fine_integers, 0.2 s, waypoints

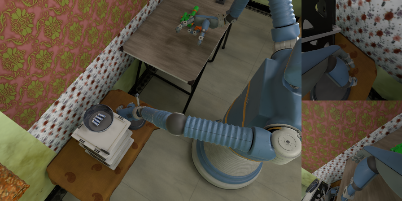R 576 -419 483, 38 85 -36, 91 -42 -2, 154, tips 26 -18 196, 41 167 199, 11 168 200, -18 65 107. L 886 52 78, 28 -64 -71, -71 -64 30, 44, tips 27 -40 198, 41 -110 200, 11 -109 199, -18 -64 107. Camera 460 731 1587, 15 -46 -87, -94 -33 1
57622,-41897,48264,-18438,-11569,-12404,15360,2641,-1768,19626,4118,16687,19857,1087,16782,19961,-1837,6456,10670,88577,5187,7811,23323,-8784,7123,4377,2664,-3979,19772,4149,-10957,19967,1107,-10935,19909,-1834,-6440,10655

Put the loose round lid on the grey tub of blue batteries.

57631,-41810,48258,-18408,-11585,-12412,15360,2630,-1731,19637,4069,16698,19853,1055,16783,19961,-1847,6453,10638,90292,4701,5432,23514,-8745,7383,4388,2686,-3979,19789,4173,-10955,19951,1111,-10954,19916,-1835,-6501,10694
